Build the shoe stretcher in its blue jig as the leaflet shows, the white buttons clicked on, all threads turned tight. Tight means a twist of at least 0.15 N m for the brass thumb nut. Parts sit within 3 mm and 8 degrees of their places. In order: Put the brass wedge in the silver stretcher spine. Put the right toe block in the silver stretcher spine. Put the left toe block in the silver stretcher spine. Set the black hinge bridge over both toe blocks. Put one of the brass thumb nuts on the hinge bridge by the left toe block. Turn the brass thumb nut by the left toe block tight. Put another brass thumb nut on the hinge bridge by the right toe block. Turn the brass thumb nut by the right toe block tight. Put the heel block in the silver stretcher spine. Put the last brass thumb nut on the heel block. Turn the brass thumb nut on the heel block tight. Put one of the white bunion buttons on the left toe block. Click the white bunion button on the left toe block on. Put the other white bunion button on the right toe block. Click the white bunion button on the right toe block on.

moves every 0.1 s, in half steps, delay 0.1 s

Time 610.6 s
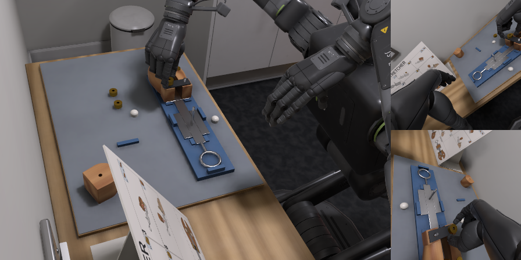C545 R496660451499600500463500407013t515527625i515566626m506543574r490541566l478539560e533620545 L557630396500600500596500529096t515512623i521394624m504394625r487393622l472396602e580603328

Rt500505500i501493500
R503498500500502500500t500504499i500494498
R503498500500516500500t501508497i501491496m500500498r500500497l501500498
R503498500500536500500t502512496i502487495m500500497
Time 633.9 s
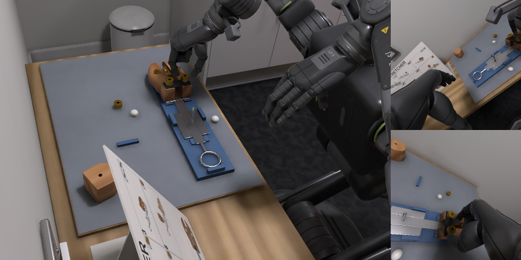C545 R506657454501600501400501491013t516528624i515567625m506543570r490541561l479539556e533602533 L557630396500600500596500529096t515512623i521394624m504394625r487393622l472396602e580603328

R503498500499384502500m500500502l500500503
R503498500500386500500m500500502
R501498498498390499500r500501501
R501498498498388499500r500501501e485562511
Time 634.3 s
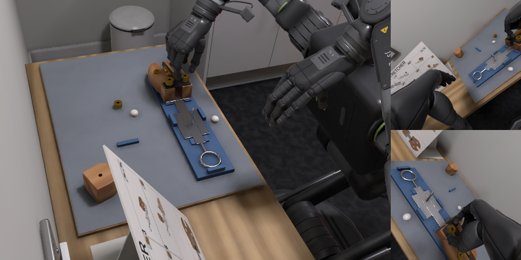C545 R506657454500600502434501425013t515527624i515567625m506543573r490539565l478539559e536618548 L557630396500600500596500529096t515512623i521394624m504394625r487393622l472396602e580604328

R501498498498384499500e462568489
R501500498498380499500r500500501
R501498498498374499500
R503496497500370500500
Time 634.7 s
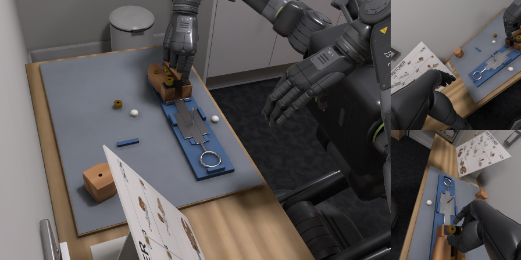C545 R506657454500600501503501400013t515527624i515567625m506543574r490540566l478539559e531630547 L556630396500600500596500529096t515512623i521394624m504394625r487393622l472396602e580604328

R504498498500370500500
R504500498501370498500e438498408
R504502498501370498500e443488399
R503502497503374500500
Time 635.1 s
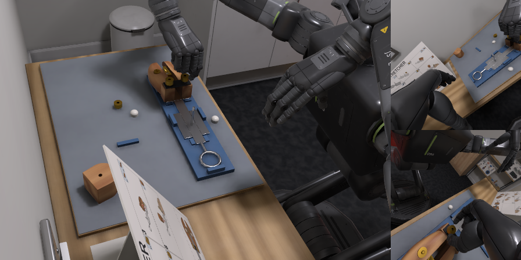C545 R506657454500600499577500436013t515527624i515567625m506543574r490540566l478539559e520633533 L557630396500600500596500529096t515512623i521394624m504394625r487393622l472396602e580604328

R503504497502386501500e461492409
R503506497502400501500e482456428
R503508500502416501500e502418447
R504508501502428501500e514404455 Le497504497
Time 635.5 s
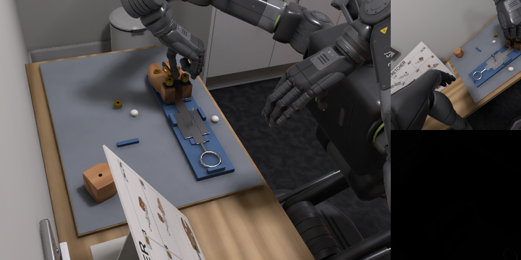C545 R506658454500600499600500503013t515527624i515567625m506543574r490540566l478539559e513630517 L556630396500600500596500529096t515512623i521394624m504394625r487393622l472396602e580604328

R502504501502450501500e514432467
hold
hold
hold
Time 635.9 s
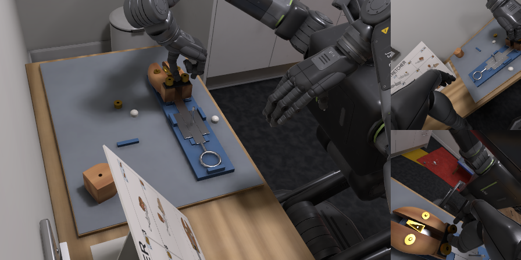C545 R506659454500600499595500531013t515527624i515567625m506543574r490540566l478539559e516616511 L557630396500600500596500529096t515512623i521394624m504394625r487393622l472396602e580604328

R502498501
Rt500502500i500497500
R502498501t500504500i500496500
Ri500496500
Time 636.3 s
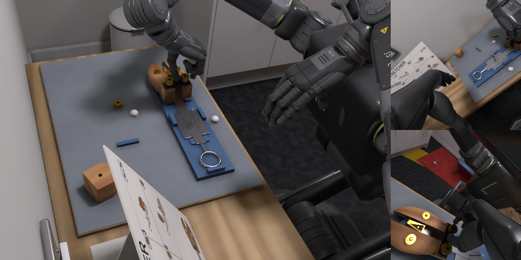C545 R506659454500600499595500531012t515528624i515566625m506543574r490540566l478539559e516616511 L557630396500600500596500529096t515512623i521394624m504394625r487393622l472396602e580604328

Rt500503500i500496500
R502498501500504500500t500503500i500496500
R503498500500520500500t500499500i500499500
R503498500500540500500t500503499i500496499r500500499
